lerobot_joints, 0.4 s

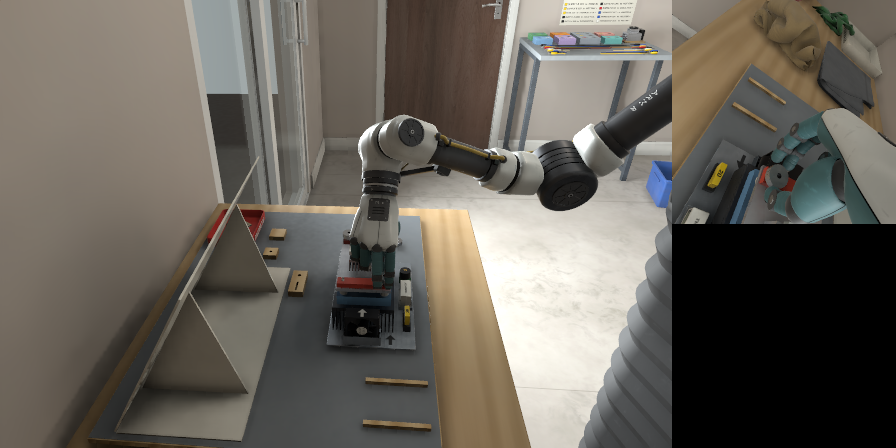R joints 29 20 84 53 -97 -61, 517 -266 953, 0 0 -100, 37 93 0, 24, tips 15 27 124, 24 66 126, 7 66 126, -10 40 66, -22 39 59. Torso joints 453. Base. Camera 728 378 1466, -17 -84 -52, -98 21 -2
{"j1.pos": 29.2, "j2.pos": 19.7, "j3.pos": 83.8, "j4.pos": 53.5, "j5.pos": -97.4, "j6.pos": -60.8, "grip.pos": 25, "thumb_x.pos": 14.8, "thumb_y.pos": 27.1, "thumb_z.pos": 124.4, "index_x.pos": 23.8, "index_y.pos": 66.4, "index_z.pos": 125.7, "middle_x.pos": 6.6, "middle_y.pos": 66.3, "middle_z.pos": 125.7, "ring_x.pos": -9.6, "ring_y.pos": 39.7, "ring_z.pos": 65.6, "little_x.pos": -21.7, "little_y.pos": 38.7, "little_z.pos": 58.9, "t1.pos": 453.4, "forward.pos": 0.0, "left.pos": 0.0, "turn_left.pos": 0.0}

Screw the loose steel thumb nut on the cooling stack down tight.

{"j1.pos": 29.5, "j2.pos": 19.7, "j3.pos": 83.3, "j4.pos": 53.5, "j5.pos": -97.6, "j6.pos": -60.6, "grip.pos": 17, "thumb_x.pos": 14.8, "thumb_y.pos": 31.6, "thumb_z.pos": 124.4, "index_x.pos": 23.8, "index_y.pos": 60.9, "index_z.pos": 125.7, "middle_x.pos": 6.6, "middle_y.pos": 60.8, "middle_z.pos": 125.8, "ring_x.pos": -9.7, "ring_y.pos": 39.7, "ring_z.pos": 65.5, "little_x.pos": -21.5, "little_y.pos": 38.7, "little_z.pos": 59.3, "t1.pos": 453.4, "forward.pos": 0.0, "left.pos": -0.2, "turn_left.pos": 0.0}
